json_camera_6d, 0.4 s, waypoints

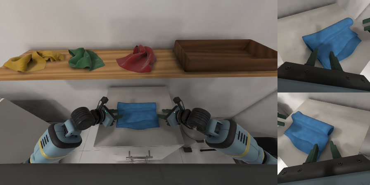R 137 125 557, -50 8 86, 72 -51 46, 37. L -123 127 559, 50 11 86, 70 53 -47, 38. Base. Head 0 49. Camera 1322, 0 -66 -75
{"right": {"position": [0.137, 0.125, 0.557], "rotation": [-0.478, -0.855, -0.201, 0.722, -0.513, 0.464], "gripper": 0.037}, "left": {"position": [-0.123, 0.127, 0.559], "rotation": [0.508, -0.840, -0.189, 0.704, 0.531, -0.472], "gripper": 0.038}, "base": [0.000, 0.000, 0.000], "head": [0.002, 0.851]}

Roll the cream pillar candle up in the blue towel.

{"right": {"position": [0.137, 0.125, 0.557], "rotation": [-0.477, -0.856, -0.200, 0.723, -0.512, 0.464], "gripper": 0.037}, "left": {"position": [-0.101, 0.116, 0.564], "rotation": [0.448, -0.889, -0.095, 0.800, 0.446, -0.401], "gripper": 0.063}, "base": [0.000, 0.000, 0.000], "head": [0.002, 0.849]}
